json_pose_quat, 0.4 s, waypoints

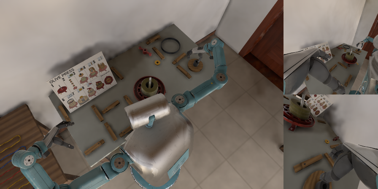R 313 -684 881, -1 8 -100, 92 38 2, 64, tips 15 7 124, 21 86 126, 4 86 125. L 362 324 1165, -41 -58 -71, -82 57 0, 96, tips 15 12 123, 21 -106 124, 4 -106 125. Base. Camera -36 246 2107, 30 -31 -90, -70 -71 1
{"right": {"position": [0.313, -0.684, 0.881], "rotation": [0.027, -0.555, -0.831, -0.029], "gripper": 0.064, "thumb": [0.015, 0.007, 0.124], "index": [0.021, 0.086, 0.126], "middle": [0.004, 0.086, 0.125]}, "left": {"position": [0.362, 0.324, 1.165], "rotation": [0.340, 0.425, -0.820, 0.179], "gripper": 0.096, "thumb": [0.015, 0.012, 0.123], "index": [0.021, -0.106, 0.124], "middle": [0.004, -0.106, 0.125]}, "base": [0.000, 0.000, 0.000]}

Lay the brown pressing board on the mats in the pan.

{"right": {"position": [0.300, -0.742, 0.845], "rotation": [0.001, -0.559, -0.829, -0.004]}}
